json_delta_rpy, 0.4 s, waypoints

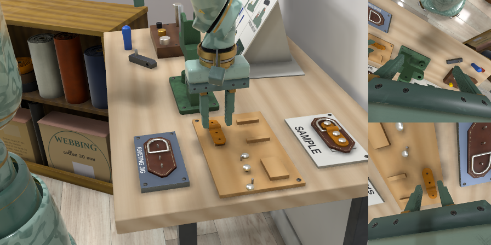R 479 -314 41, -1 -1 -100, -97 26 1, 35. L 410 -51 233, 0 0 -100, 0 100 0, 110. Camera 124 -981 499, 34 78 -52, 91 -42 -4

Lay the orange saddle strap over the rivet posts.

{"right": {"position": {"x": -0.4, "y": 0.1, "z": -21.2}, "rotation": {"roll": 0.2, "pitch": -0.7, "yaw": 0.0}}, "left": {"position": {"x": -1.3, "y": -0.1, "z": -0.2}, "rotation": {"roll": 0.0, "pitch": -0.1, "yaw": 0.0}}}
